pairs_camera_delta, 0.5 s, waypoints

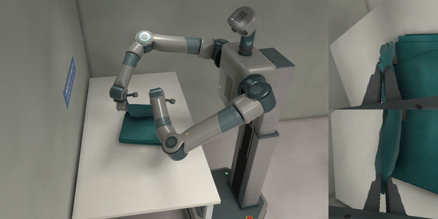R -230 -23 1737, 5 25 97, -5 97 -25, 10. L -26 -12 1740, 5 24 97, -5 97 -24, 8. Base. Camera 2007, -1 -80 -60

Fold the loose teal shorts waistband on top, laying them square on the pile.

R: position x=-3 y=+44 z=-19 rotation rx=+1.8 ry=+0.1 rz=+0.2 grip=-5 | L: position x=-3 y=+44 z=-19 rotation rx=+1.9 ry=+0.2 rz=-0.3 grip=-4 | base forward=+0 left=+0 turn_left=+0.0
